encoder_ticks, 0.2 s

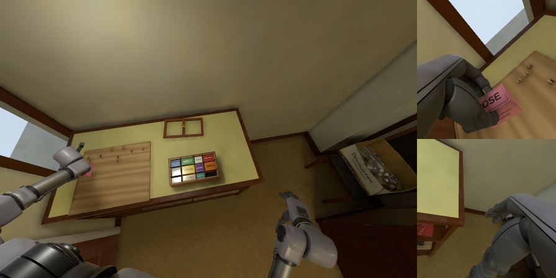R joints -18 0 137 0 -82 0, 350 -270 1103, 0 0 -100, 100 0 0, 96, tips 15 -12 123, 26 105 124, 5 106 125, -16 106 122, -40 102 103. L joints -39 69 82 34 -64 125, 196 766 1019, 0 0 -100, 37 -93 0, 29, tips 15 -24 124, 22 -68 125, 5 -68 125, -12 -43 56, -28 -40 50. Torso joints 688. Base. Camera 221 22 1783, 44 16 -88, 34 -94 0
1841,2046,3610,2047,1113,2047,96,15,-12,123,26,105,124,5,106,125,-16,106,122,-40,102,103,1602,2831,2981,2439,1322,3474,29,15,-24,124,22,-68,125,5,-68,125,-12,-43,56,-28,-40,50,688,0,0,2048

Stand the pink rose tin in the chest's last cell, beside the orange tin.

1841,2048,3610,2048,1113,2048,96,15,-12,123,26,105,124,5,106,125,-16,106,122,-40,102,103,1603,2830,2981,2438,1321,3474,14,16,-41,120,21,-59,123,5,-60,122,-12,-43,56,-28,-40,50,688,2,-1,2025
